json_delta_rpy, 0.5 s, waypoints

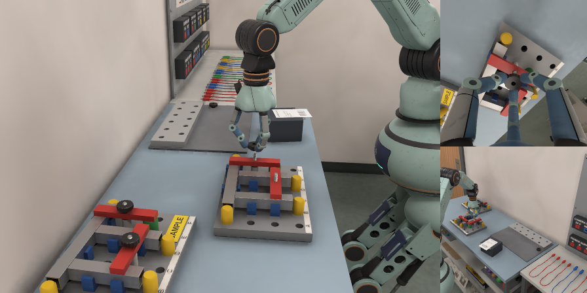R 449 304 968, -1 0 -100, -100 0 1, 26, tips 0 -22 146, 18 11 146, -18 10 146. Base. Camera 425 1221 1370, 11 -91 -41, -99 -12 0

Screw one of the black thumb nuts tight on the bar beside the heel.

{"arm": {"position": {"x": -2.3, "y": -1.7, "z": -10.2}, "rotation": {"roll": -0.5, "pitch": -0.1, "yaw": 0.5}, "grip": 0.08, "thumb": {"thumb_x": 0.0, "thumb_y": 7.6, "thumb_z": -3.6}, "index": {"index_x": -8.0, "index_y": -6.0, "index_z": -4.0}, "middle": {"middle_x": 10.8, "middle_y": -6.0, "middle_z": -5.0}}, "base": {"forward": 0.0, "left": 0.2, "turn_left": 0.0}}
